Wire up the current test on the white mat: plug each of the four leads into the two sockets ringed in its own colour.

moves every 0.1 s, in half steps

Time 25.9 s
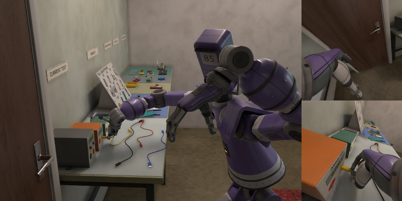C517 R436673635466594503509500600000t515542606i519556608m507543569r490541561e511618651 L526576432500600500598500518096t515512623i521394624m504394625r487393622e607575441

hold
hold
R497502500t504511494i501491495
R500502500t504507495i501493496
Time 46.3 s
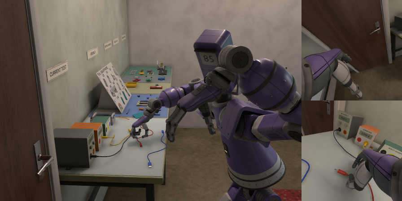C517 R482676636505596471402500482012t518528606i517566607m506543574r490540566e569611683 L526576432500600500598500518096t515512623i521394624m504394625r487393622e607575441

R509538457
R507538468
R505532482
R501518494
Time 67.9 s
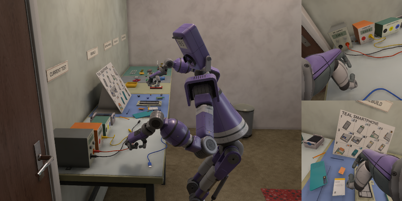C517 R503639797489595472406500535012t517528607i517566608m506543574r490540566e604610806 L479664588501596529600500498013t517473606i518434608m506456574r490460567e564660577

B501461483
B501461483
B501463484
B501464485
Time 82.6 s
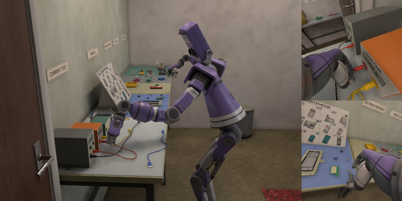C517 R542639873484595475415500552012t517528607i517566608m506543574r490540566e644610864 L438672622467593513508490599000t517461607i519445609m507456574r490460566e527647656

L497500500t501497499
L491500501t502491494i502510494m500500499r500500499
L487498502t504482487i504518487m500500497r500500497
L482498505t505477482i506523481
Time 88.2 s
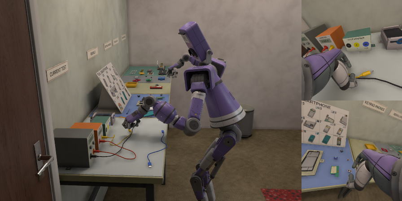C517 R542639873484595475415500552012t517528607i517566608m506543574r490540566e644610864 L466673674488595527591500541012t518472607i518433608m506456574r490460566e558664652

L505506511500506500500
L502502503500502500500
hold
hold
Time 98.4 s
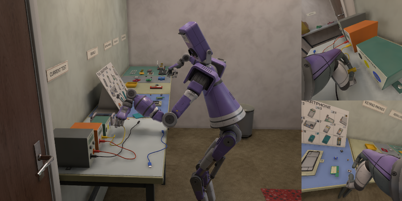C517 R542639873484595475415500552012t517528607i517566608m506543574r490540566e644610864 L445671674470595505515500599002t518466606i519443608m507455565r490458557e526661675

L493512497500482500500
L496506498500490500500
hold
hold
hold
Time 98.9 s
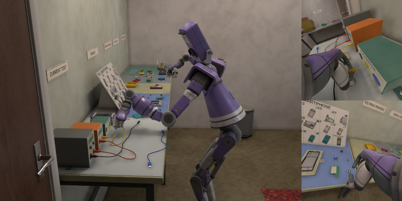C517 R542639873484595475415500552012t517528607i517566608m506543574r490540566e644610864 L444672673470595503509500600002t518466606i519443608m507455565r490458557e525661678

L494502502499496498500
L487502502499492496500
L480502502499490496500
L478502503499490496500
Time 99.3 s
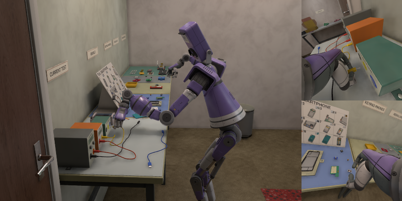C517 R542639873484595475415500552012t517528607i517566608m506543574r490540566e644610864 L442673674472596502505500600002t518466606i519443608m507455565r490458557e522659681

L482502503
L487500502499498498500
L488500501
L491500501
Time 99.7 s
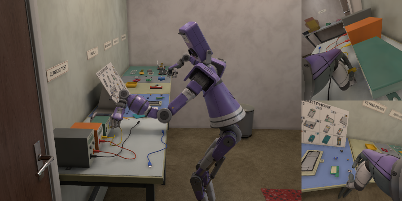C517 R542639873484595475415500552012t517528607i517566608m506543574r490540566e644610864 L438673674474597500501500600002t518466606i519443608m507455565r490458557e519657683

L496500501
hold
hold
L496500501t501495498i501507496m500501501r500500501
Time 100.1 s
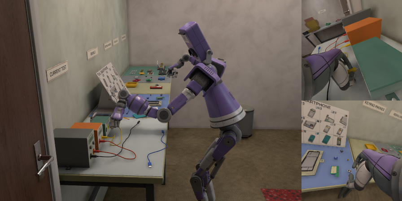C517 R542639873484595475415500552012t517528607i517566608m506543574r490540566e644610864 L438673674474597500501500600002t518466606i519443608m507455565r490458557e518656683

L491500501t502491496i502511494
L490500502t502490495i502512493m500500499r500499499
L490502502t503487494i503513492
L490502502t503485492i501515490m500499498
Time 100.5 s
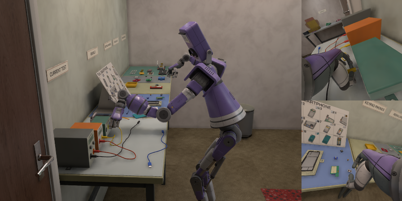C517 R542639873484595475415500552012t517528607i517566608m506543574r490540566e644610864 L437673674474597500501500600001t517465606i522444608m507456565r490457557e518656684

Lt503483491i501517488r500500499
Lt504481489i504518487
Lt505479488i505520486
Lt504483491i504517490
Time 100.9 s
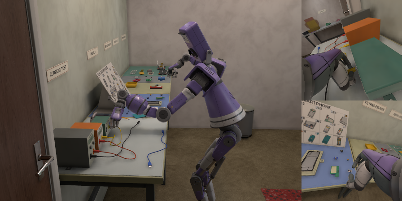C517 R542639873484595475415500552012t517528607i517566608m506543574r490540566e644610864 L436673674474597500501500600000t517465605i519444607m507455563r490457556e517655684

L498500501t501494497i501506497
L500500500t500501500i500499500
Lt500501500
Lt500502500i500499499
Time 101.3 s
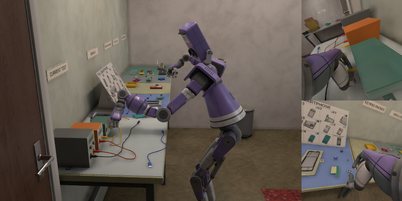C517 R542639873484595475415500552012t517528607i517566608m506543574r490540566e644610864 L436673674474597500501500600003t517466606i518442608m507455563r490457556e517656684

Lt500503500i500499499
L502500499t500504499i500497499
Lt500503500
L503500500t500501500i499497500m500501502r500501502
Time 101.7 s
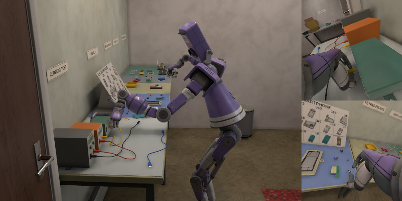C517 R542639873484595475415500552012t517528607i517566608m506543574r490540566e644610864 L436673674474597500501500600008t517470605i518440607m507455563r490457556e518656684

L507500500500502503500t500499501m500501505r500501505
L514500500501504504500i500498501m500502507r500501505
L520498498500506507500t501499501m500501507r500501506
L525498497501508509500m500500505r500501505
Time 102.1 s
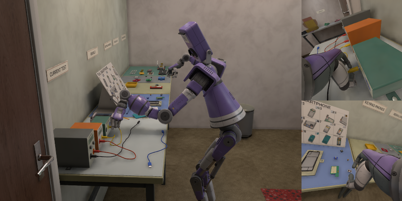C517 R542639873484595475415500552012t517528607i517566608m506543574r490540566e644610864 L439673674471596501504500600008t517469606i518437608m507457570r490459562e521658682

L523498498501508509500m500499504r500501504
L518498497500504507500
L509498499500502503500
hold
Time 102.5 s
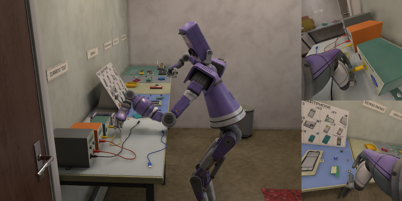C517 R542639873484595475415500552012t517528607i517566608m506543574r490540566e644610864 L442672674466594502508500600008t518469607i518437608m507456574r490460566e525662679

hold
Lt500497500i500503500
Lt500495500i500505500
L500502500i500505500
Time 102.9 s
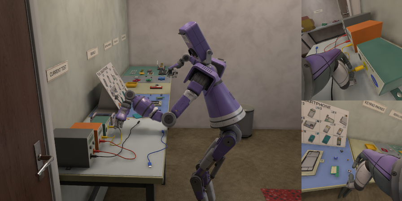C517 R542639873484595475415500552012t517528607i517566608m506543574r490540566e644610864 L443672674466594502508500600004t518467607i518439608m507456574r490460566e525662679

Li501505500
Li501505500
Lt500499500i501505500
Lt500498500i500505500
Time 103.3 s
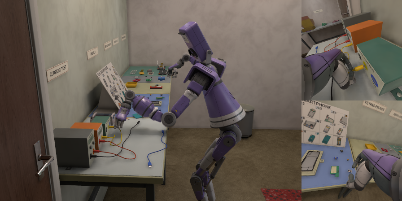C517 R542639873484595475415500552012t517528607i517566608m506543574r490540566e644610864 L443672674466594502508500600000t518464607i519446608m507456574r490460566e525662679

Lt500497499i500505499
Lt500496499i500500499
Lt500495499
L498500501t500494499
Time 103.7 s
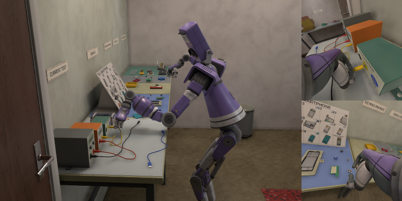C517 R542639873484595475415500552012t517528607i517566608m506543574r490540566e644610864 L442672674466594502508500600000t517461607i519445608m507456574r490460566e525662679

Lt500495499
L497500500t500495499
L491498501t501496497i501505497
L485498503t503487491i503514492m500500497r500500498
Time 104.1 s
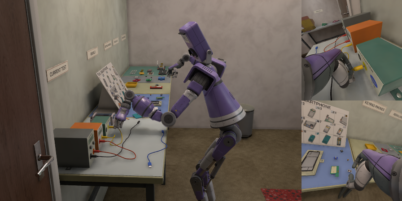C517 R542639873484595475415500552012t517528607i517566608m506543574r490540566e644610864 L442672674467594502508500600000t517459607i519444608m507456574r490460566e525661679

L482498505t504479484i504521485r500500497
L479498505t505477482i506522483m500500497r500500497e487488502
L476500507m500500497r500500497
L471500508m500500497r500500497
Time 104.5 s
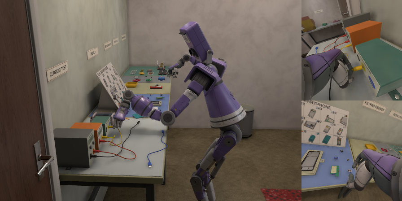C517 R543639873484595475415500552012t517528607i517566608m506543574r490540566e644610864 L440672674467594502507500600000t514458605i518444608m507456570r490460562e523660679

Lm500500497r500500497
L476500507t507478484m500500497r500499497
hold
Lm500500497r500499498
L483500504i505523483r500499498
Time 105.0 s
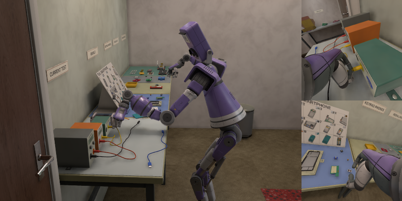C517 R543639873484595475415500552012t517528607i517566608m506543574r490540566e644610864 L439672674467594502507500600000t514458606i518444608m507456566r490459558e523660680

L494500502t506486490i504516489m500500501r500500501
L504500499t504501497i501502496m499500506r500501505
L507500500t503512501i499491499r500500507
L508498501t503513502i499489500m500502505r500501506
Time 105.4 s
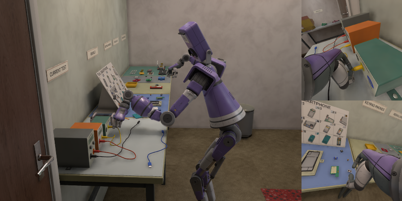C517 R542639873484595475415500553012t517528607i517566608m506543574r490540566e644610864 L440672674466594502508500600000t517462605i519443606m506456570r490459562e524661679

L510486500t501512502i498490501m500501504r500501504
L510476498t500505500i499496500m500500502
L510470498t500501499i500500501m500499502
L512472499t500499500i500501500
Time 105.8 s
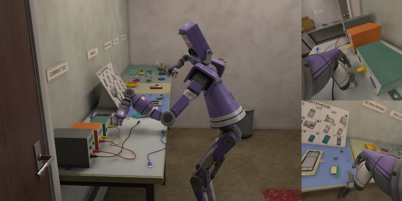C517 R542639873484595475415500552012t517528607i517566608m506543574r490540566e644610864 L442668674466594502508500600013t518473606i517433608m506457573r490460566e524660678

L507482500
hold
hold
L502498503500506500500
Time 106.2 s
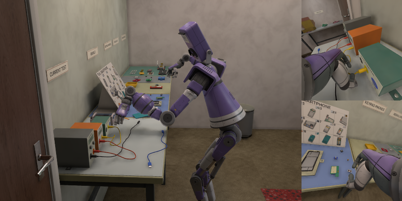C517 R542639873484595475415500552012t517528607i517566608m506543574r490540566e644610864 L443666674466594502508500600012t518472607i517434608m506457574r490460566e523659678

L507498510500512500500
L513498515500520500500
L519498521500526500500
L525496524499532498500
